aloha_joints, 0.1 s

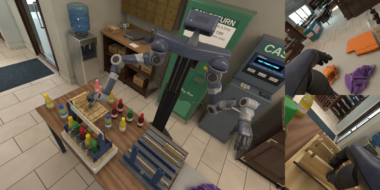R joints 72 69 -126 59 35 -76 122, 333 -642 79, -19 -22 -96, -20 -94 26, 1, tips 15 37 124, 23 54 125, 7 53 126, -10 43 56, -22 42 51. L joints 80 32 -37 117 46 -91 -14, 424 409 347, 24 1 -97, -97 -4 -24, 96, tips 15 12 123, 21 -106 124, 4 -106 125, -13 -107 122, -28 -104 102. Torso joints 786. Base. Camera 1028 -67 1013, -72 -14 -67, -33 93 15
[1.399, 0.553, -0.646, 2.051, 0.808, -1.587, -0.244, 1.00, 0.015, 0.012, 0.123, 0.021, -0.106, 0.124, 0.004, -0.106, 0.125, -0.013, -0.107, 0.122, -0.028, -0.104, 0.102, 1.258, 1.199, -2.195, 1.033, 0.617, -1.331, 2.122, 0.01, 0.015, 0.037, 0.124, 0.023, 0.054, 0.125, 0.007, 0.053, 0.126, -0.010, 0.043, 0.056, -0.022, 0.042, 0.051, 0.786, 0.000, 0.000, 0.000]

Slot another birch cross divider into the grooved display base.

[1.399, 0.553, -0.646, 2.050, 0.808, -1.586, -0.244, 1.00, 0.015, 0.012, 0.123, 0.021, -0.106, 0.124, 0.004, -0.106, 0.125, -0.013, -0.107, 0.122, -0.028, -0.104, 0.102, 1.243, 1.189, -2.201, 1.019, 0.606, -1.344, 2.132, 0.00, 0.015, 0.046, 0.121, 0.023, 0.050, 0.123, 0.006, 0.047, 0.123, -0.011, 0.042, 0.056, -0.022, 0.042, 0.051, 0.786, 0.000, 0.000, 0.000]
